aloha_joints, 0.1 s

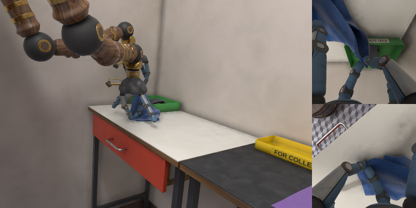R joints -22 31 -22 62 9 -89 33, 653 143 819, 5 0 -100, 99 15 5, 3, tips 0 -6 180, 146 0 158, 0 16 179, -146 0 157. L joints -7 21 16 91 -2 -88 -55, 792 297 948, 41 0 -91, -64 71 -29, 1, tips 0 10 179, 124 0 174, 2 -10 178, -116 0 177. Torso joints 521. Base. Camera 95 -779 1096, 59 79 -19, 81 -58 8
[-0.116, 0.372, 0.278, 1.587, -0.029, -1.529, -0.966, 0.00, 0.000, 0.010, 0.179, 0.124, 0.000, 0.174, 0.002, -0.010, 0.178, -0.116, 0.000, 0.177, -0.386, 0.547, -0.385, 1.076, 0.165, -1.545, 0.575, 0.01, 0.000, -0.006, 0.180, 0.146, 0.000, 0.158, 0.000, 0.016, 0.179, -0.146, 0.000, 0.157, 0.521, 0.000, 0.000, 0.000]

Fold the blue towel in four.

[-0.115, 0.374, 0.277, 1.585, -0.030, -1.529, -0.966, 0.00, 0.000, -0.013, 0.163, 0.129, 0.000, 0.170, 0.000, 0.022, 0.154, -0.116, 0.000, 0.177, -0.387, 0.548, -0.385, 1.061, 0.164, -1.533, 0.574, 0.00, 0.000, 0.006, 0.171, 0.142, 0.000, 0.160, 0.000, -0.003, 0.169, -0.142, 0.000, 0.161, 0.521, 0.000, 0.000, 0.000]
